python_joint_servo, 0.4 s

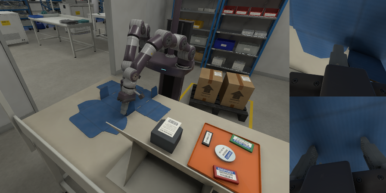R joints -25 46 17 80 0 38 25, 483 6 15, 0 0 -100, 0 -100 0, 94. L joints -7 57 6 68 -4 31 -79, 644 126 44, 31 0 -95, -95 -1 -31, 0. Torso joints 674. Base. Camera 1081 607 592, -66 -50 -56, -63 78 4
right.servo_j([-0.433, 0.795, 0.298, 1.388, -0.003, 0.656, 0.437])
right.gripper.move(0.094)
left.servo_j([-0.122, 0.988, 0.109, 1.185, -0.073, 0.542, -1.387])
left.gripper.move(0.000)
torso.move(0.674)
base.move(0.000, 0.000, 0.000)

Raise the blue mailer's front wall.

right.servo_j([-0.430, 0.808, 0.302, 1.383, -0.001, 0.647, 0.435])
left.servo_j([-0.124, 0.987, 0.109, 1.186, -0.070, 0.546, -1.395])
